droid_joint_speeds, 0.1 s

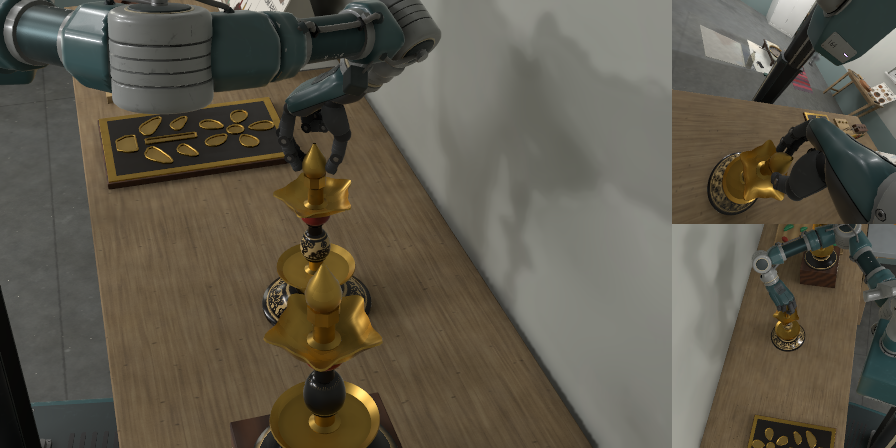R joints 103 46 -111 88 133 -96 -116, 465 -187 238, 0 -1 -100, -89 45 0, 27, tips 14 26 124, 24 68 125, 6 68 125, -10 40 62, -21 40 56. Torso joints 724. Base. Camera 402 -1246 888, 7 81 -58, 100 -8 0

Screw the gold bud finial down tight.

[0.33, 0.64, -0.32, 0.57, 0.14, 1.27, 1.61, 0.87, 0.000, 0.000, 0.000, 0.000, 0.000, 0.000, 0.000, 0.000, 0.000, 0.000, 0.000, -0.017, -0.008, 0.006, -0.015, -0.019, 0.000, 0.000, 0.00]
